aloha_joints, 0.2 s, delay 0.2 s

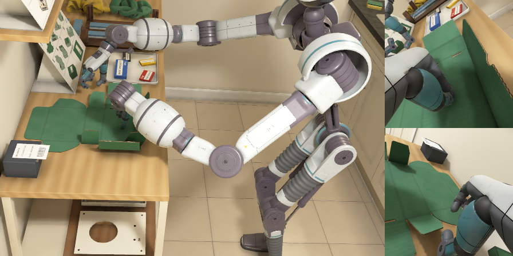R joints 75 34 -47 70 77 -53 -27, 910 -184 68, 13 16 -98, 70 68 20, 26, tips 24 26 134, 25 90 135, 9 55 93. L joints 66 19 -39 80 67 -81 -45, 766 7 23, 0 0 -100, -17 99 0, 0, tips 18 -51 153, 25 -63 155, 9 -55 80. Torso joints 496. Base. Camera 722 1582 1246, -12 -78 -61, -99 7 11
[1.152, 0.328, -0.680, 1.400, 1.171, -1.407, -0.784, 0.00, 0.018, -0.051, 0.153, 0.025, -0.063, 0.155, 0.009, -0.055, 0.080, 1.304, 0.589, -0.815, 1.225, 1.335, -0.933, -0.474, 0.22, 0.024, 0.026, 0.134, 0.025, 0.090, 0.135, 0.009, 0.055, 0.093, 0.496, 0.000, 0.000, 0.000]

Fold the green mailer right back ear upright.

[1.145, 0.325, -0.686, 1.378, 1.165, -1.396, -0.800, 0.00, 0.024, -0.079, 0.141, 0.030, -0.037, 0.142, 0.009, -0.055, 0.081, 1.261, 0.565, -0.769, 1.169, 1.417, -0.890, -0.566, 0.22, 0.024, 0.025, 0.134, 0.025, 0.091, 0.135, 0.009, 0.055, 0.092, 0.495, 0.000, 0.000, 0.001]
